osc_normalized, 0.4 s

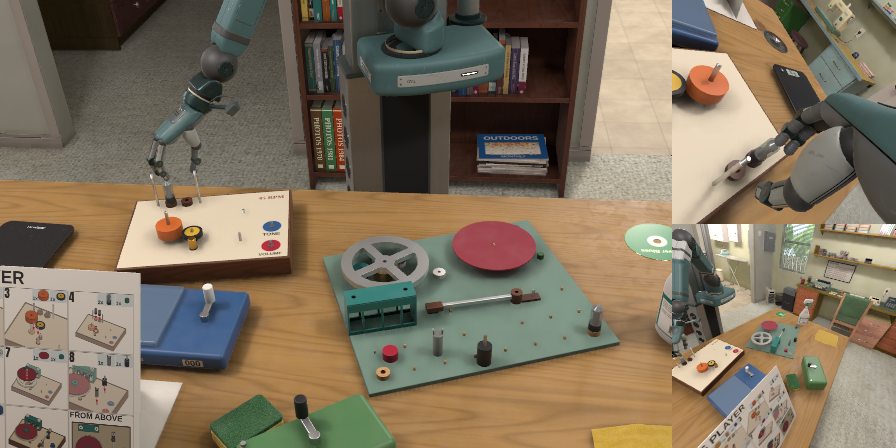R 240 -548 118, 3 -6 -100, 27 -96 7, 44, tips 15 17 124, 23 76 124, 6 76 126. Base. Camera 1677 -439 924, -81 12 -57, 19 98 -6

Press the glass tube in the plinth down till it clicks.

[0.017, -0.030, 0.178, 0.000, 0.000, 0.000, 0.07, 0.000, 0.000, 0.000, 0.005, 0.004, 0.007, 0.000, 0.000, 0.000, 0.000, 0.000, 0.000]
